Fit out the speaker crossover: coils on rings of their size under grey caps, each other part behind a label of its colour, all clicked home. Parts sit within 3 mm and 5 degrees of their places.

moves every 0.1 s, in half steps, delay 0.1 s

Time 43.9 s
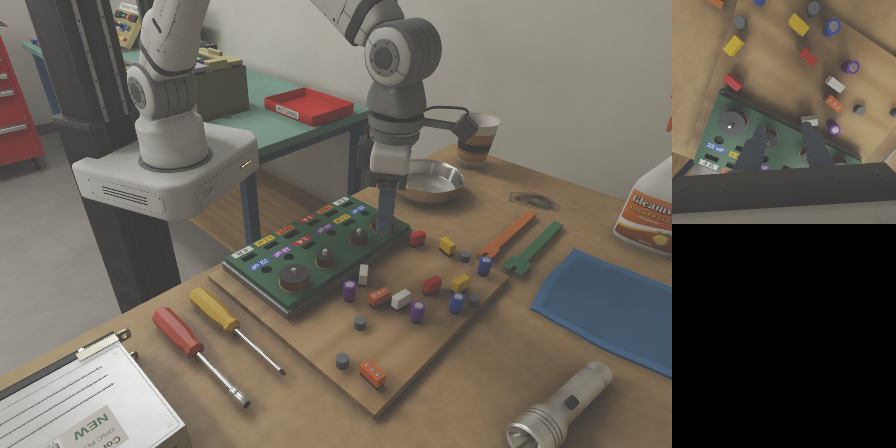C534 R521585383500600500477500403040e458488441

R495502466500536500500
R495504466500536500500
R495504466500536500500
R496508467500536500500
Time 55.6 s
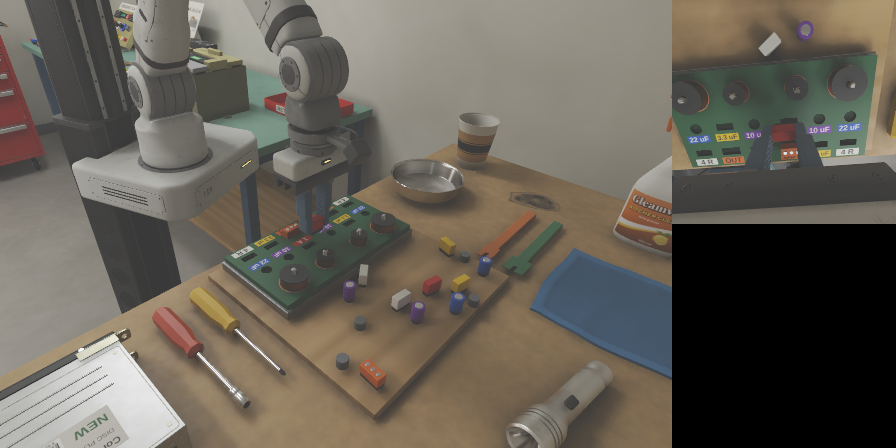C534 R493593390500600500430501428025e444479446

R496516499
R500506500
hold
hold
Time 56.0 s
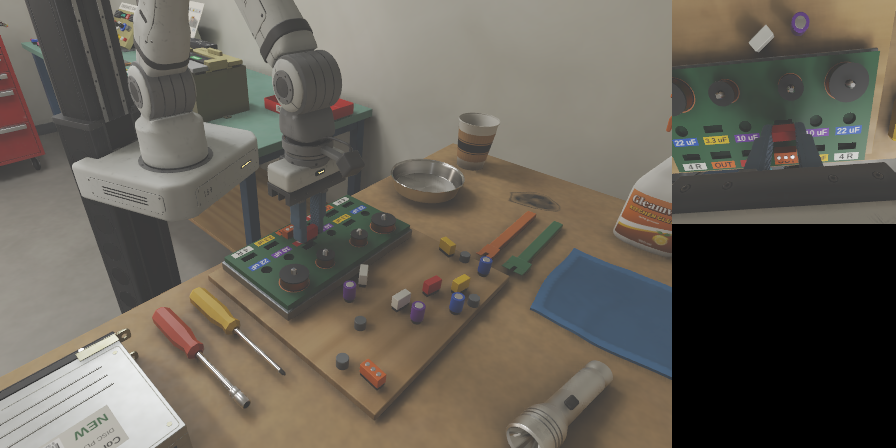C534 R493595390500600500430500428025e444479446

R501504501
R500510503
R500512503
R500512500
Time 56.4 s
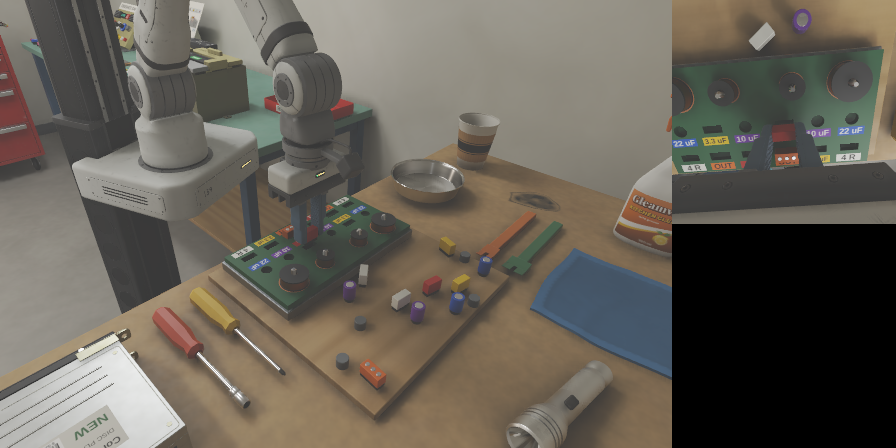C534 R493597390500600500430500428025e445480445

R500512500
R500514500
R499516501
R500518500
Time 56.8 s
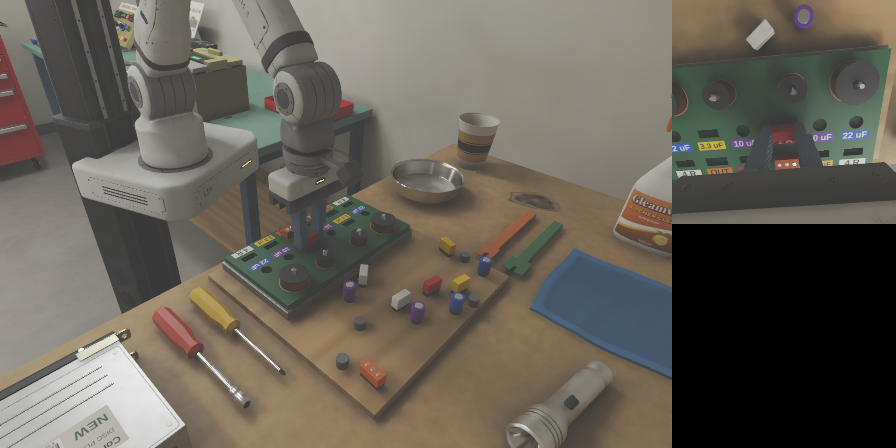C534 R493599390500600500430500428025e446480444

R500522500
R500528500
R500530500
hold
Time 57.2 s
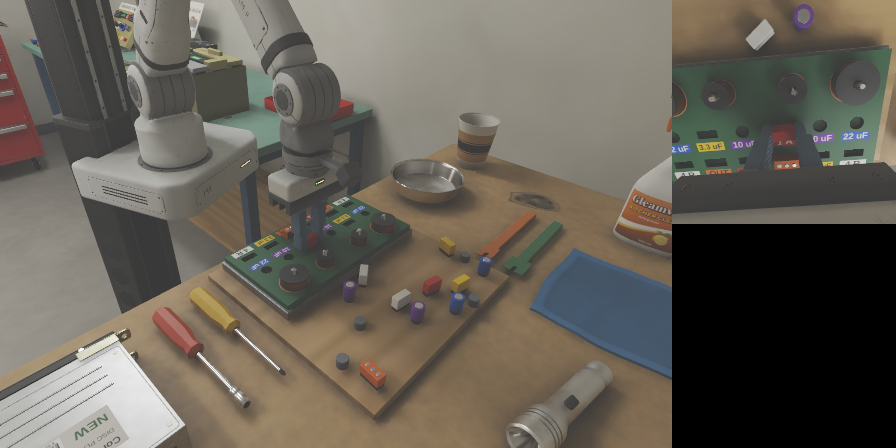C534 R493600390500600499430500428025e446481444

hold
R500516500
R500504500
R500500500
R500500500500500500510
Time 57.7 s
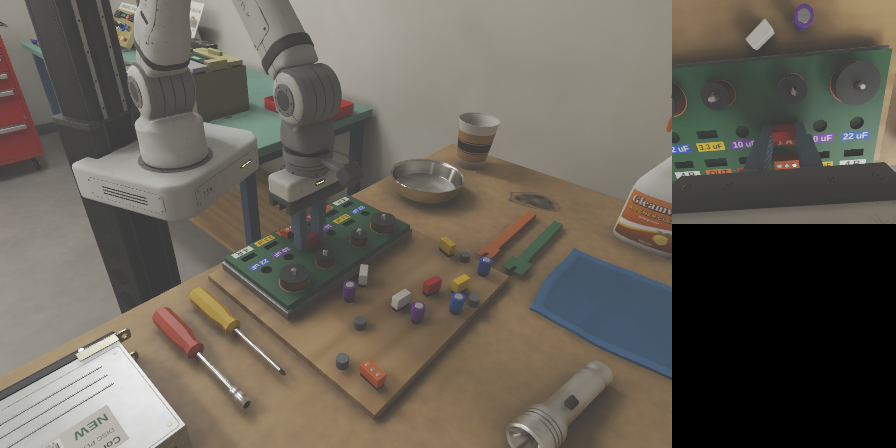C534 R493600390500600500430500428025e446481444

hold
hold
hold
hold
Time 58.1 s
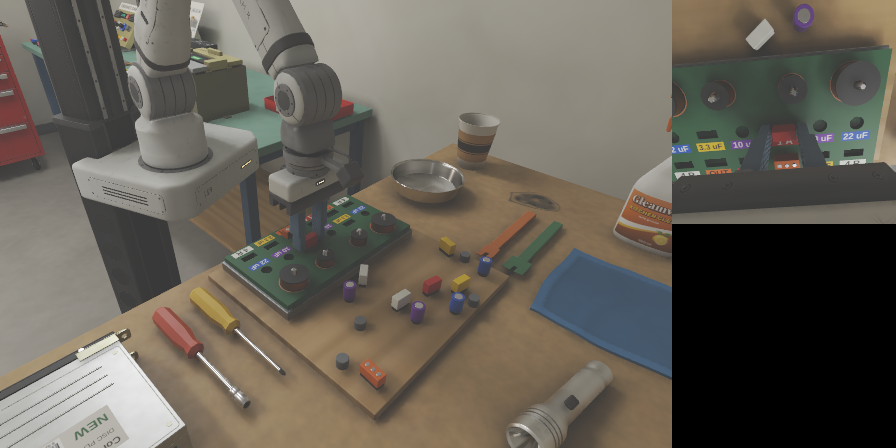C534 R493600390500600500430500428035e446480444

hold
R499496501
R499484501
R500470500
R504458493500498500500
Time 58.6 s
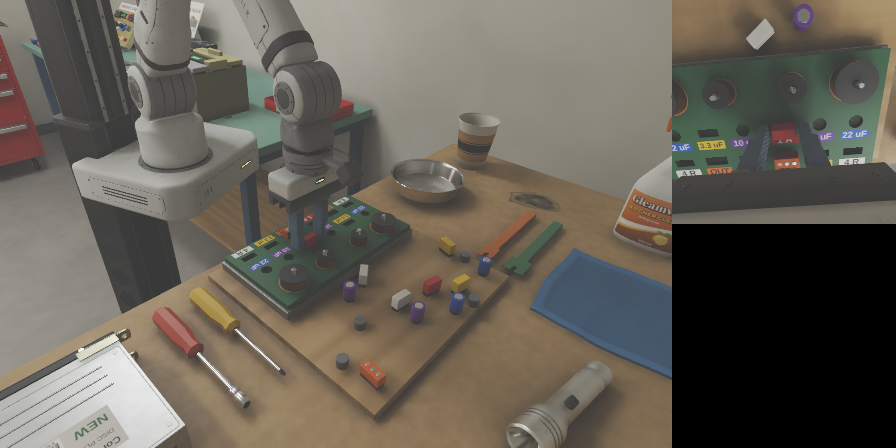C534 R493597390500600500430500428035e445479445

R509454483500494500492
R521470458500486500500
R534488431500480500500
R543500415500476500500
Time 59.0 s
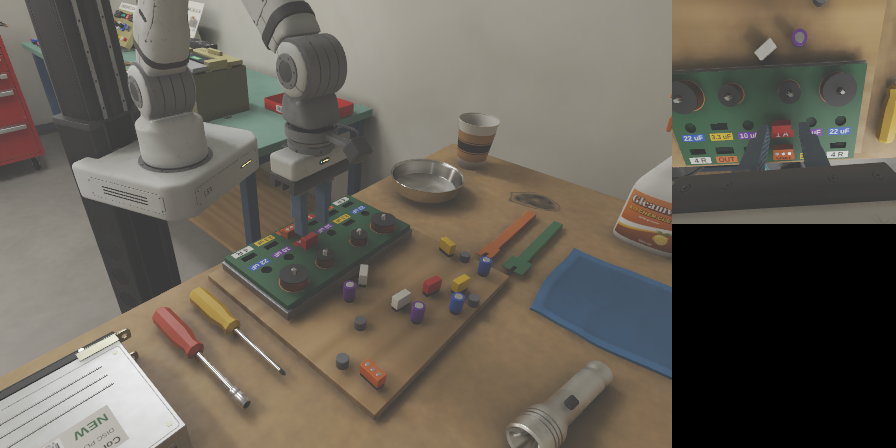C534 R495590386500600500434500425029e444479445

R546502409500472500500
R547500408500470500500
R546504406500472500500
R540518420499476499500
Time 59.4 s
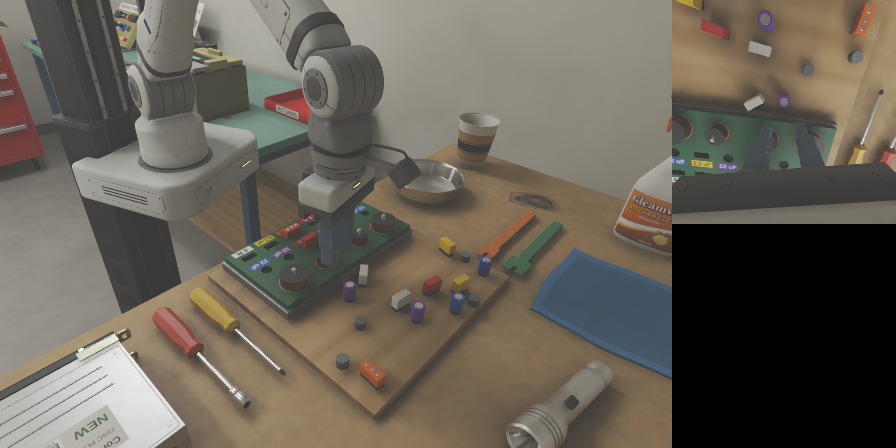C534 R506590364500600501453500412027e454494429

R531530440499482499500
R518532466499490499500
R507528485
R500514497
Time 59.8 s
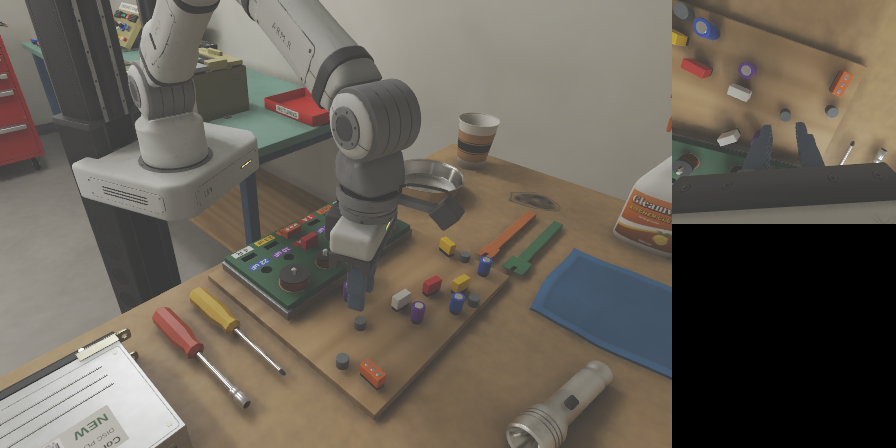C534 R511596353500600501463501407027e459503422

R500504500
hold
hold
R499516501
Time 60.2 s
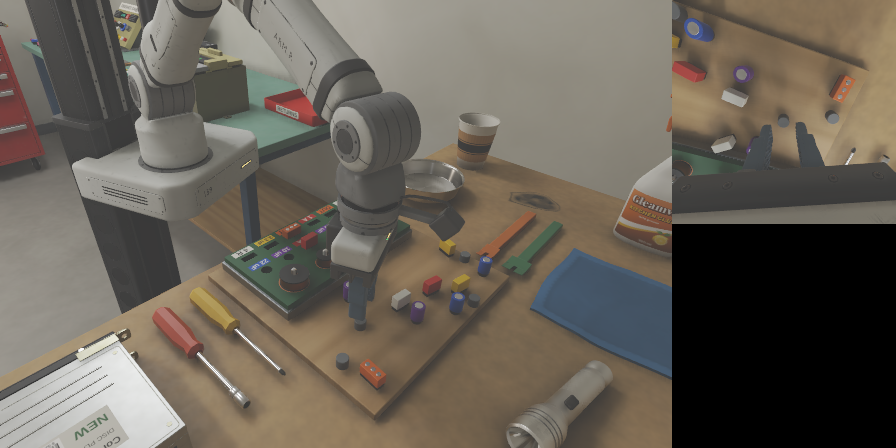C534 R511597353500600500463500407027e459503422

R499534501
R500538500
R500532500
R500520503
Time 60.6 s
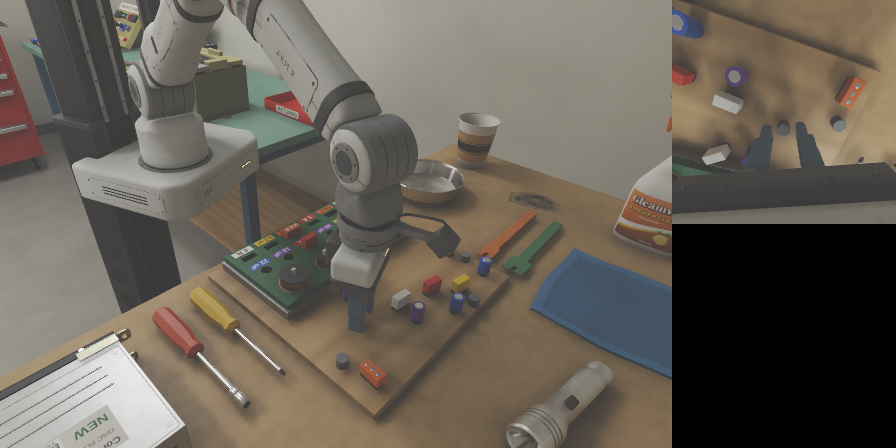C534 R511604353500600500463500407027e460505420

hold
R500502500
R499500499500500500473
hold
